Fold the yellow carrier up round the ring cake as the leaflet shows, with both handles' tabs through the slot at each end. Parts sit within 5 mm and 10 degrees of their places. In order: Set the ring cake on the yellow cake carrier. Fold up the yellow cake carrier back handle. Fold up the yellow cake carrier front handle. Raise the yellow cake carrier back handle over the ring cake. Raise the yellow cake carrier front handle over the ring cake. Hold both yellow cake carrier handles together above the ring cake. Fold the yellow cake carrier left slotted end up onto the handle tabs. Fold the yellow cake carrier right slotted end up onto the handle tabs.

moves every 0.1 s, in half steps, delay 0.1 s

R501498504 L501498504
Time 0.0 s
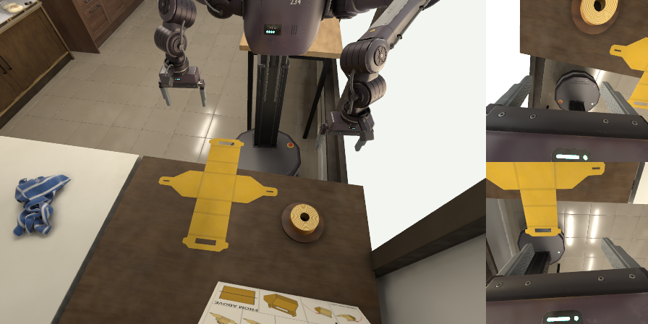C555 R453642411500600500400500507110e429547479 L573650366500600500400500507110e615562427

R501494504 L501496504
R501486502e503488492 L501486502e494490496
R503474501e503474490 L503474501e494478496
R503464503e503462490 L503464503e494466496
R501454504e504456494 L501456504e495460498
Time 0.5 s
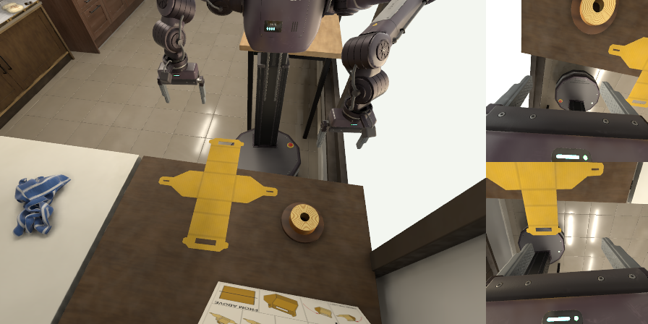C555 R453638411500600500400500507110e429544479 L573646366500600500400500507110e614559427

R501444502e505454496 L501446504e493456498
R501448504e507456495 L501448504e493458498
R503456503e506458493 L503454501e492462497
R503462501e503460490 L503462501e494466496
R503458501e503460492 L503460501e494464496
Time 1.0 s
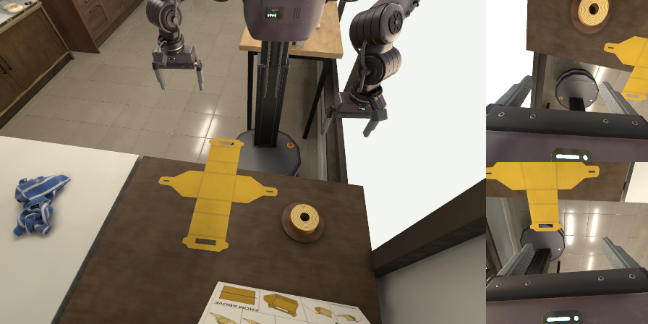C555 R453625411500600500400500507110e430532480 L573632366500600500400500507110e614547427

R501458502e503460492 L503460503e495464498
R501458504e503460492 L501460504e495464498
R501460504e503460492 L501460504e494464496
R501460504e503460492 L501460504e494464496
R501460504e503460490 L501460504e494464496
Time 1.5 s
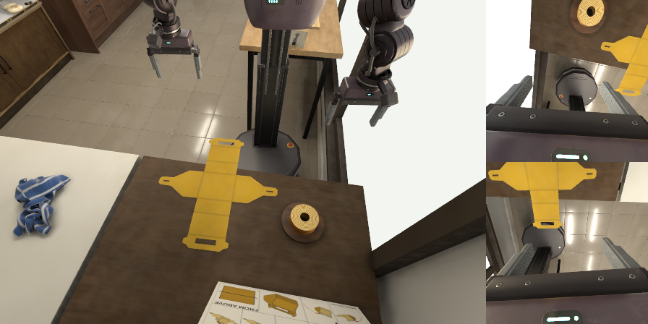C555 R453613411500600500400500507110e430521480 L573621366500600500400500507110e614536427

R503458501e503458492 L503458503e494462496
R503458501e503458492 L503460503e492462497
R503458503e503460492 L503460503e492462497
R501462504e503462490 L501462504e494464496
R501470504e502462488 L501468504e493468494
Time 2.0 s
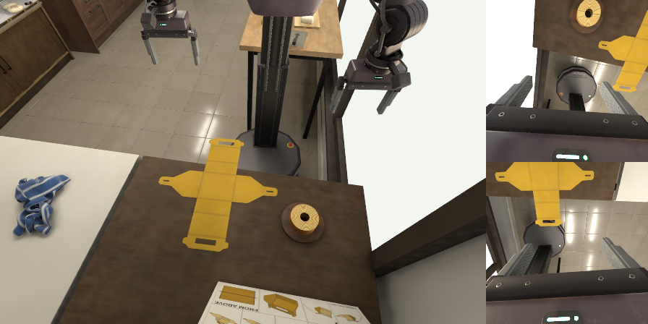C555 R453602411500600500400500507110e430510480 L573610366500600500400500507110e614524427

R501480504e502472488 L501480504e493478494
hold
hold
L503498501
hold
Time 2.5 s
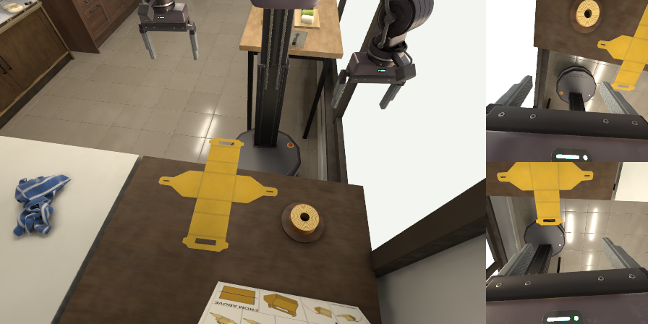C555 R453599411500600500400500507110e429504479 L573607366500600500400500507110e615519427

hold
hold
B504496502
B511489504
B518481507
B524474510
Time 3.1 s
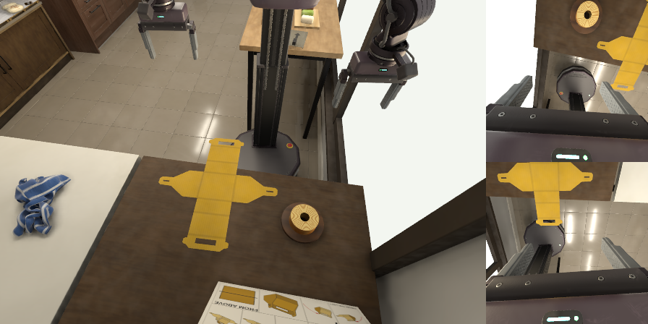C555 R452598409500600500400500506110e427504477 L572606365500600500400500506110e613519425

B530468513
B536463514
B540459516
B542456517
B544454518
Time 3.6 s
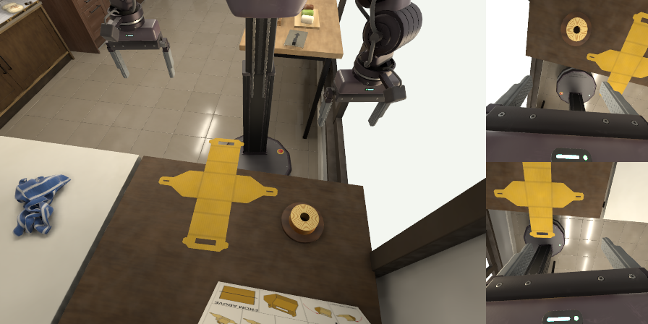C555 R437599387500600500400500501110e410504454 L559607349500600500400500501110e597519412

B545454519
B544454519
B543455518
B540458516
R504496505 B537462515
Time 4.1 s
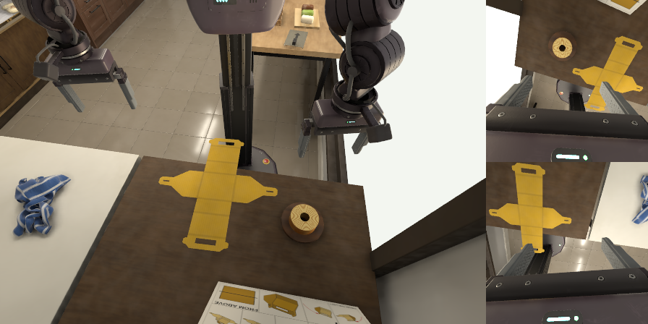C555 R419599357500600500400500494110e387504422 L544607327500600500400500494110e578519393

B532467513
B526472511
B520479508
B514486506
B507493503
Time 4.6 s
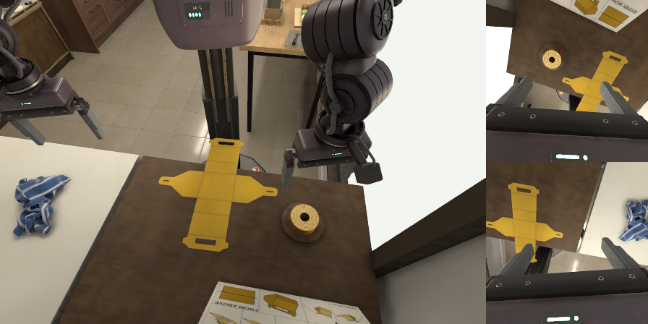C555 R408599335500600500401500489110e374504399 L534607312500600500401500489110e566519380

hold
hold
hold
hold
L497502499
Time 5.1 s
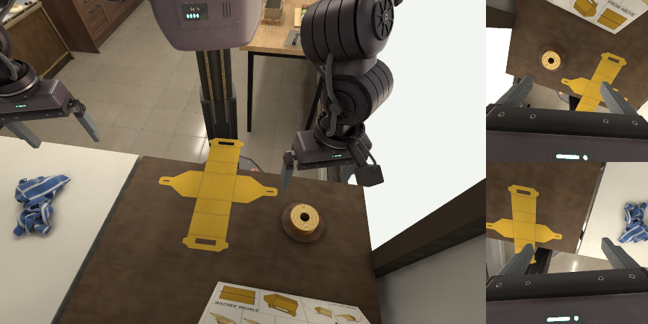C555 R408598334500600500401500489110e372504397 L534607311500600500401500489110e564519378

hold
hold
hold
hold
hold
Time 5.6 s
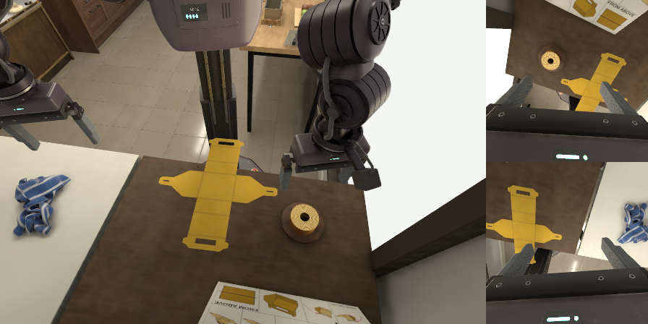C555 R407599333500600500401500489110e372504397 L533607310500600500401500489110e564519378

R499498503
R494500500499500498500 L501500502
R486502501500500494500
R478502504498502490500
R472504507497502488500e478514520
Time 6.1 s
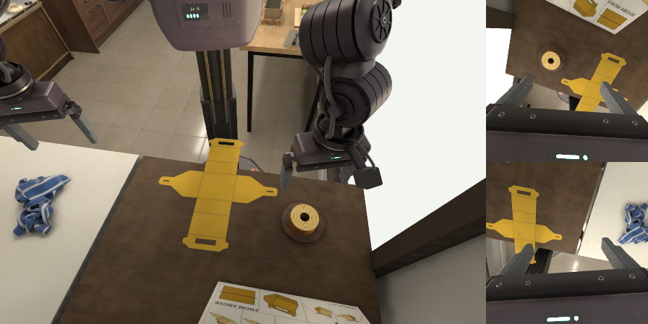C555 R406599333502600500401502489110e371505398 L534607311500600500401500489110e564519378

R471506507497500486500e476518522
R471510507496500484500e469526525
R471518509495498481500e463536527
R475526512495496476500e462546528
R481532512494494474500e462554528
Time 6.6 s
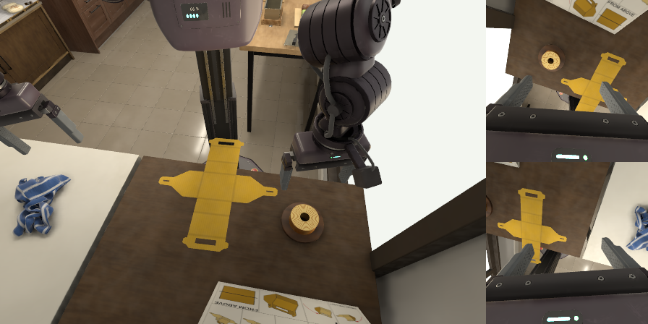C555 R398602334518598497402517488110e361513407 L533607311500600500401500489110e564519378

R492540512491492471500e463564525
R504546509488490470500e466572522
R514552503486488471500e469582514
R522558496485486472500e474592506
R526566485483486472500e480598497
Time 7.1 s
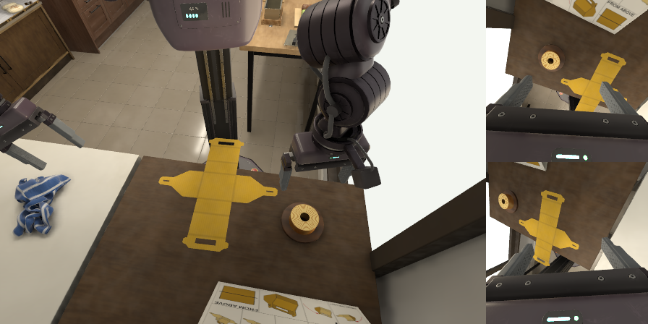C555 R396615335545589491412542477110e350532415 L533607311500600500401500489110e564519378

R530574478480486478500e490604487
R531580470478486483500e499608481
R536588466478488487500e508612471
R546592463476486494500e519608460
R551600467478484498500e528598457
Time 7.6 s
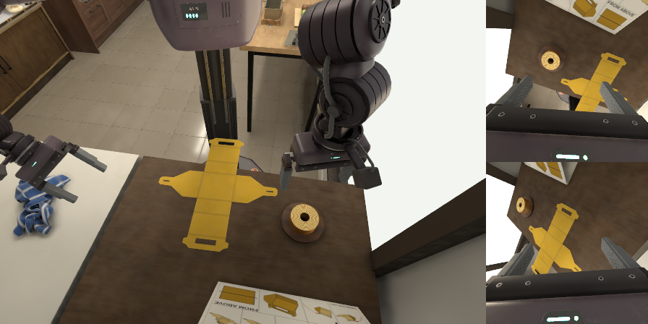C555 R404636327564575483427552457110e349559411 L533607311500600500401500489110e564519378

R560598468479480502500e538590449
R570598470481478505500e548584442
R577594476482476509500e554574440
R583588482483472511500e560562440
R585580486482470514500e563552441
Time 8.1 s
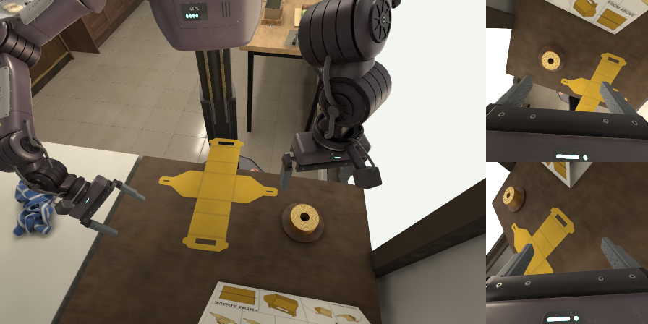C555 R422665318566573483438541434110e360583398 L533607311500600500401500489110e564519378

R583570487482470514500
R580562490482468515500
R574552492482468515500
R568542493482470515500
R560534494484472515500
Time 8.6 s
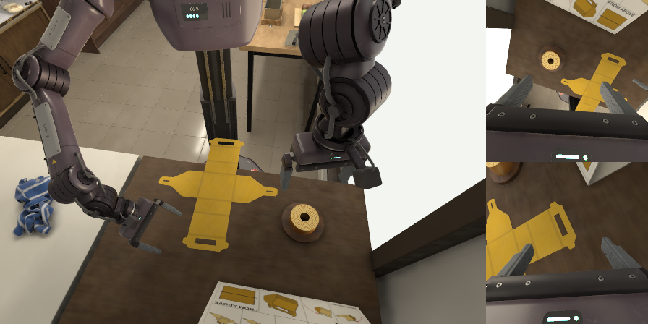C555 R445684314561579490458521412110e377594383 L534607311500600500401500489110e564519378

R552528495486474514500
R543522494486476514500
R536514494487480511500
R528508495491484510500
R521506498494488507500
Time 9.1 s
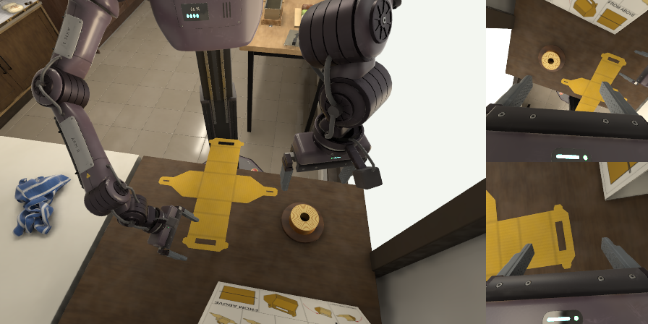C555 R458692311552585493480504402110e390597375 L534607311500600500401500489110e564519378

R510504498495494504500
R505500502
R501498504
R500498504500500500500
hold
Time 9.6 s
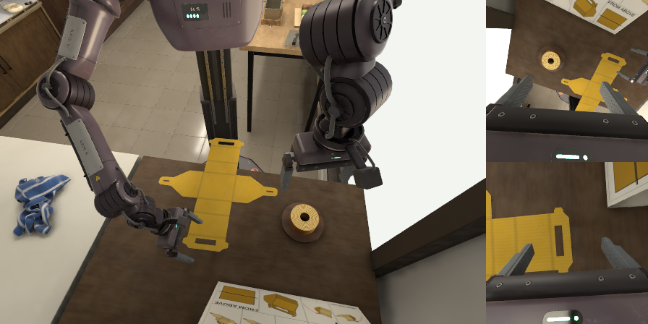C555 R461694311550587493485500401110e393597373 L534607311500600500401500489110e564519378

R501498502
hold
L501502504500504500500
L499508503500508500500
L499514503501514502500
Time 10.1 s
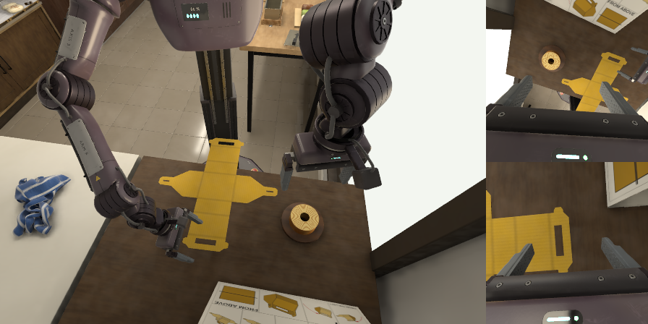C555 R461694311550587493485500401110e393597373 L534608311500600500400500491110e564519378

L499518503499520503500e500522489
L499522503499526503500e505528490
L500528504499532503500e504530488
L498534505499536503500e503532486
L498538505499540503500e504534488
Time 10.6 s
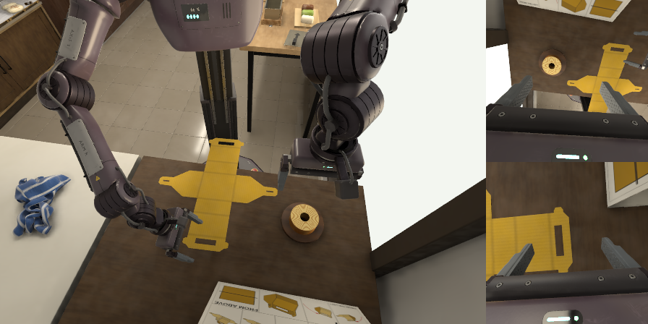C555 R461694311550587493485500401110e393597373 L533614311498600500401498515110e566524377

L500540504497546503500e506538487
L500544504497550503500e506540489
L500548506497552503500e506544489
L501552508497554503500e510548492
L502554510495556504500e510550494
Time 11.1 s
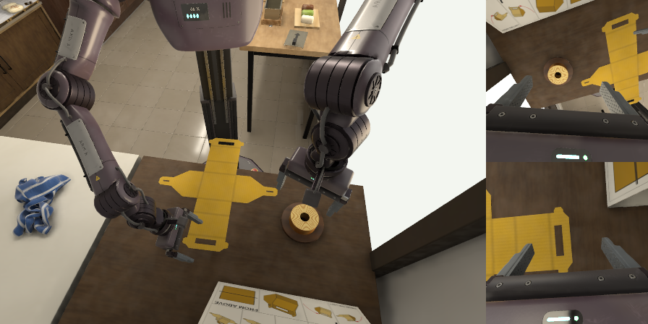C555 R461694311550587493485500401110e393597373 L533627311495600500419496558110e570534375

L504554511495558504500e512550497
L507554512494560502500e507552497
L510556513494560500500e511552500
L510558515494560500500e512554502
L513558516494560500500e509550505
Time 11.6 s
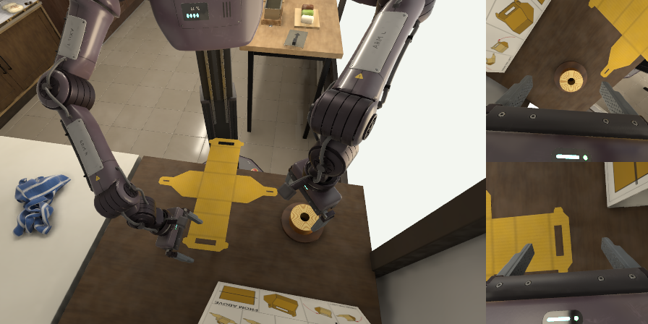C555 R461693311550587493485500401110e393596373 L534643314493600499463498593110e574547375

L516556519496560500500e507546508
L517552521495558498500e507546508
L520554522495556498500e509548512
L521550522495554498500e510546513
L524548523497552497500e508542514
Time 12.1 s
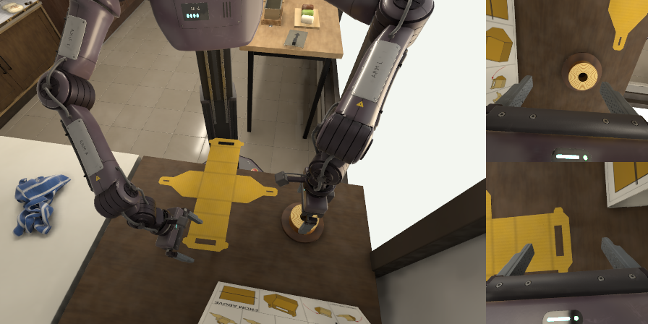C555 R462694311550587493485500401110e393596373 L539659319493600499519502598110e578560379

L523544525497550497500e508538516
L523542525496546495500e505536513
L523538525498542494500e503534512
L522534524499538496500e502530510
L521530522499534496500e505524513
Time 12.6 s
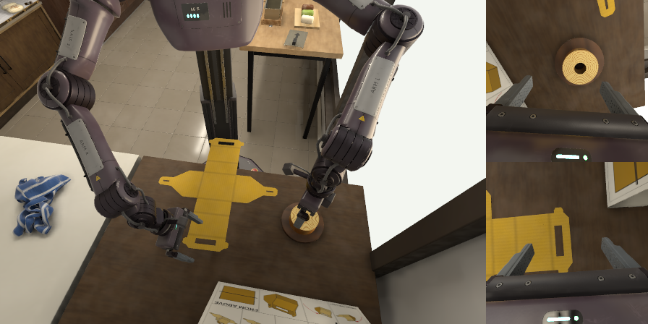C555 R462694311550587493485500401110e393597373 L546671325496600499560503580110e582570384

L519526521500530496500e502518510
L516522519500526496500e498518507
L513518516501520497500e498516507
L510512513499514498500e500512504
L508506510499510498500e498508501
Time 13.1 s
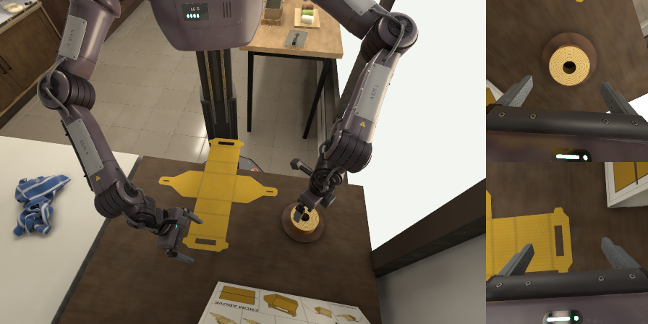C555 R462694311550587493485500401110e393597373 L551678329499600500578501563110e584576388

L503504507500506500500
L501500504500502500500
hold
hold
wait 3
L498498505
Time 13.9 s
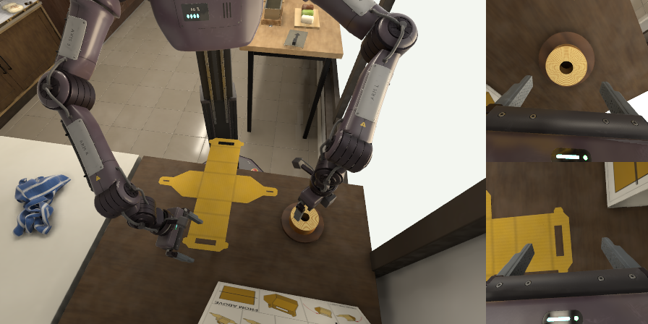C555 R462694311550587493485500401110e393597373 L552679330500600500580500560110e584577389

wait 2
L499498503
hold
R499500503500500500460 L499500503
R499516503500500500460 L499516503
R499532503500500500460 L499532503
R500538504 L499538503
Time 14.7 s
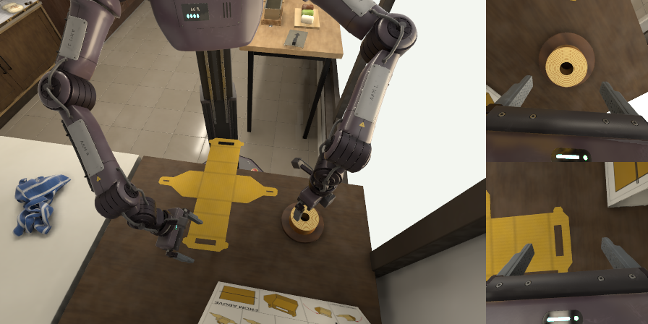C555 R461695311550587493485500401110e394597372 L551680331500600500580500560110e584577388

R499532503498500501460 L501534502
R499518503498500501460 L501518502
R501504502500500500460
R499498503500500500460
R499496503500500500460
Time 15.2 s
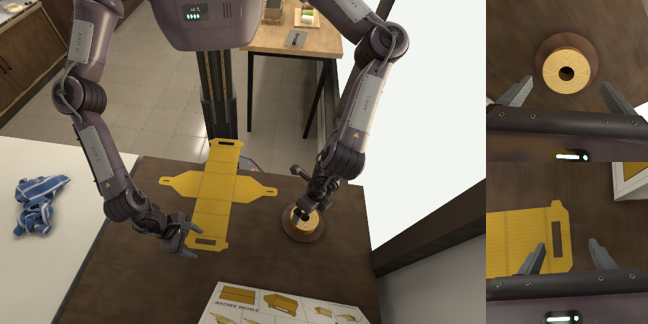C555 R462702311549587493486500401068e400600372 L551687330500600500580500560110e582580388

R499496503500500500472
hold
hold
hold
hold
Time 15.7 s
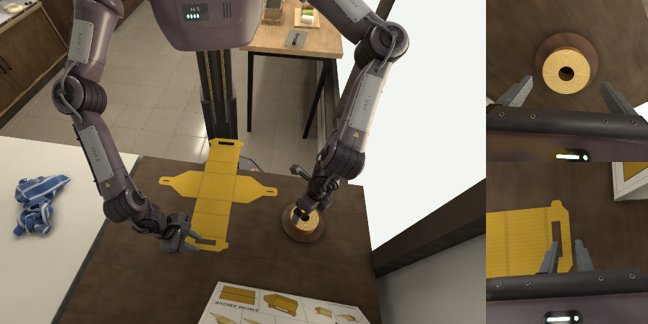C555 R462702311549587493486500401026e400599372 L551687330500600500580500560110e582580388

hold
hold
R498496505
R498496507
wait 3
R501512502 L501516502
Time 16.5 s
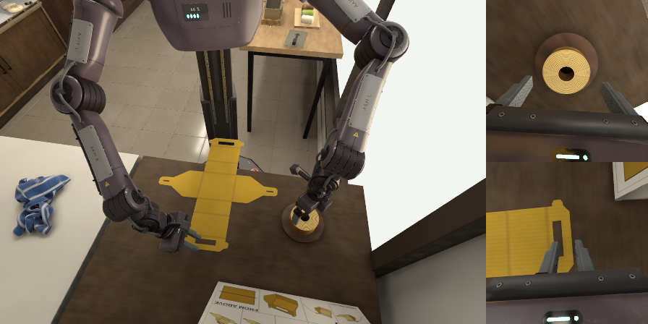C555 R461702311549587493486500401026e399599372 L551687330500600500580500560110e582580388

R501526504 L500536500
R501526504 L500546500
R500520504 L499546498
R500516504 L499548503
R500514504 L499546503
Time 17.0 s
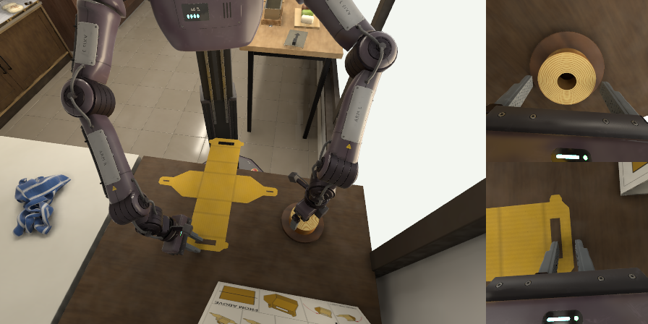C555 R462708311549587493486500401026e404601372 L551698330500600500580500560110e577585386

R500506504 L499540503
L499530503
L500516504
hold
L501498502
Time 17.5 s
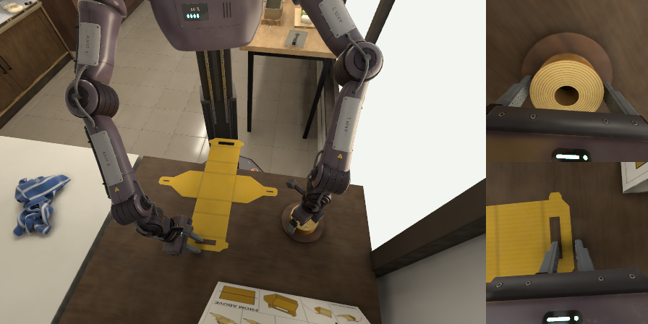C555 R462710311550587493486500401026e406602372 L551707330500600500580500560110e571590385

R500500504500500500484 L501498502500500500464
L499498503
hold
hold
hold
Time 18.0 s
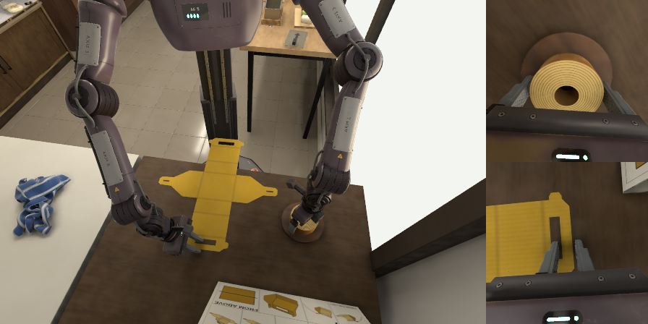C555 R462710311550587493486500401025e406602372 L551707330500600500580500560098e571590385

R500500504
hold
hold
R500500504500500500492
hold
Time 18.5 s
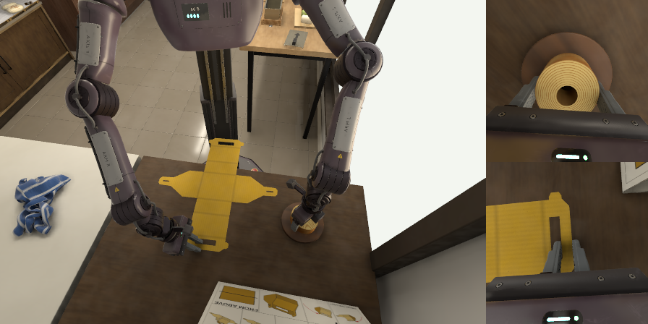C555 R462710311550587493486500401017e407602372 L551707330500600500580500560082e571590385

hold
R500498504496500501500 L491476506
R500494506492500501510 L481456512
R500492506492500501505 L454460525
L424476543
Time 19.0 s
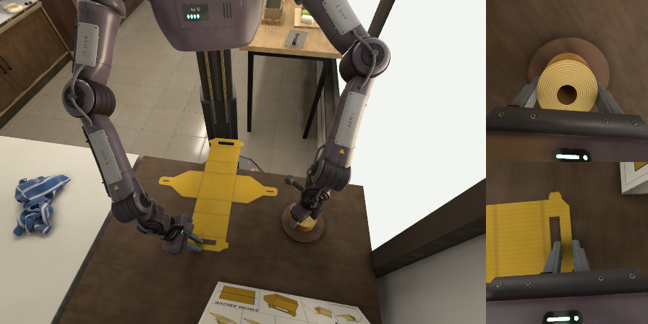C555 R462709311549587490486497401017e404602373 L549702331500600500580500560082e574588386

R499496503 L408490551
L406498550
R499498503 L405500548
L406500550
L408500549
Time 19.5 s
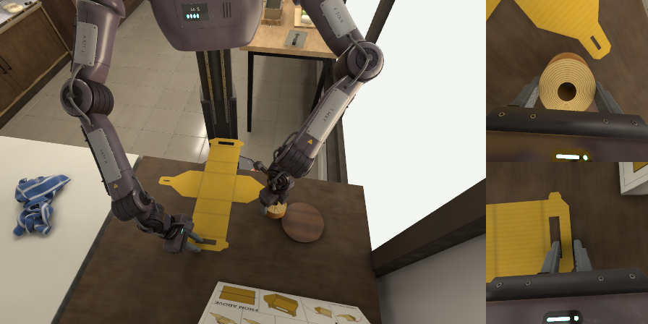C555 R462709311549587489486496401022e402602374 L523700344500600500580500560080e572591387

L408500549e456518485
R499502503506500498500 L408500549
R499506503510500498488 L408500549
L408502551
L409506549
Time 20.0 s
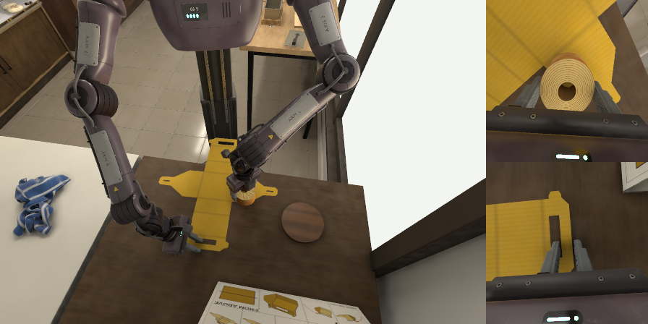C555 R461710311550587493486500401022e406602372 L497701358500600500580500560077e561597385

L411510548
L416510544
L435508536
L456506526
R502500506500500500492 L480502514
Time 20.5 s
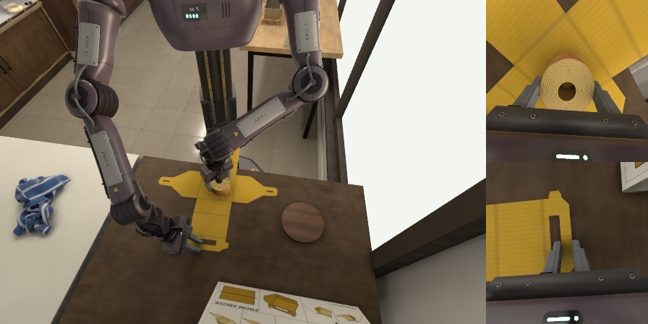C555 R461710311550586493486500401017e407602372 L475704369500600500580500560077e544604385

hold
L503498501
hold
hold
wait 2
L504498500
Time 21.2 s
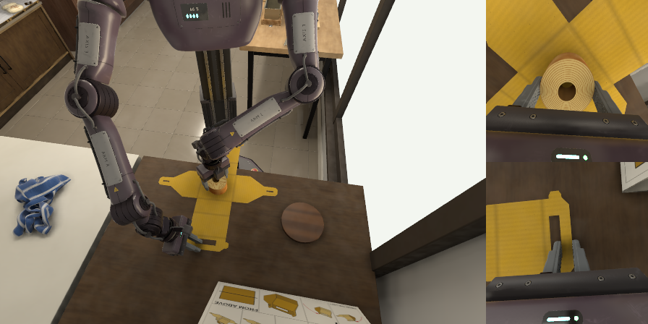C555 R461710311550586493486500401017e407602372 L473704370500600500580500560077e541605386

hold
hold
L501498504
hold
L501502502
L502510499
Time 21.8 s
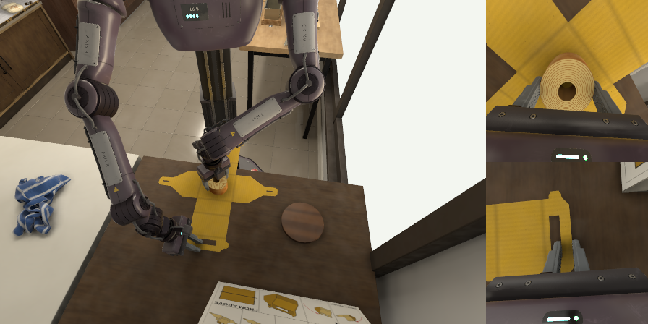C555 R461710311550586493486500401017e407602372 L474704370500600500580500560077e542605386

L503512501500500500531
hold
hold
hold
hold
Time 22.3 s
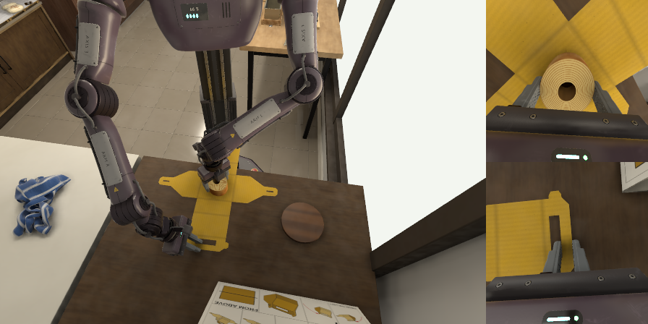C555 R461710311550586493486500401017e407602372 L474706370500600500580500560077e541606386

hold
hold
hold
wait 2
R502492506494500502500 L503476501
R502482506488500503500 L501452504500500500491
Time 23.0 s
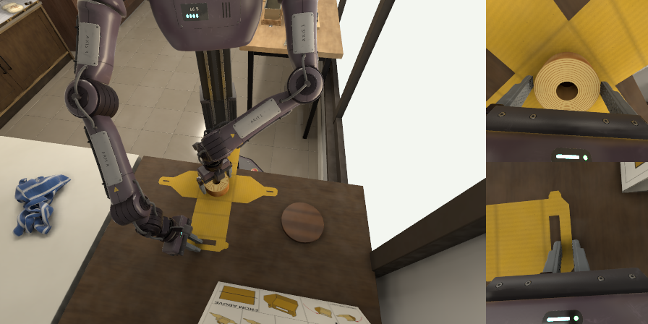C555 R461710311550586493486500401017e407602372 L474706370500600500580500560108e541605386

R500476506487500501500 L505438517502494506500
R500474506487500501500 L508438536506488510475
R502476506486500503500 L512462553510482515500
R504476505486500503500 L516486567512478519460
R503474507486500501500 L517496571513476521500
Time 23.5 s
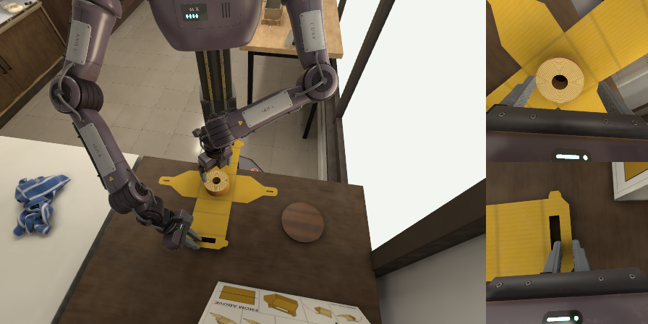C555 R461704312548586482486488402017e394602377 L475693376492600504575503567094e552604387

R503472507484500502500 L515498571513476521471
R502472510484500502500 L514500570513476521500
R502470510484500502500 L514500568513476523481e569496555
R503470512484500502500 L514502568513476523500
R503470512482500503500 L516506567513474521489
